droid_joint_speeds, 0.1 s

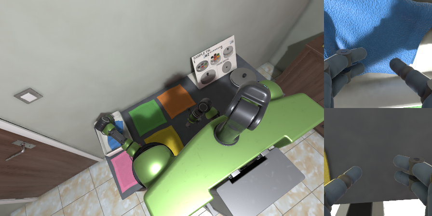R joints -7 -24 139 41 -104 111, 288 -123 882, 0 0 -100, 0 -100 0, 43, tips 0 -30 145, 12 29 146, -12 29 146. L joints 23 20 85 26 -74 139, 614 394 844, -1 0 -100, 95 -31 -1, 32, tips 0 24 145, 12 -23 146, -12 -25 147. Torso joints 614. Base. Camera -17 188 1980, 44 -15 -89, -50 -86 -10

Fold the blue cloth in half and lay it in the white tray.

[0.00, 0.00, 0.00, 0.00, 0.00, 0.00, 0.66, 0.000, 0.000, 0.000, 0.000, 0.000, 0.000, 0.000, 0.000, 0.000, -0.03, 0.11, -0.31, 0.04, 0.13, -0.13, 0.80, 0.000, 0.000, 0.000, 0.000, 0.000, 0.000, 0.000, 0.000, 0.000, 0.000, 0.000, 0.000, 0.00]
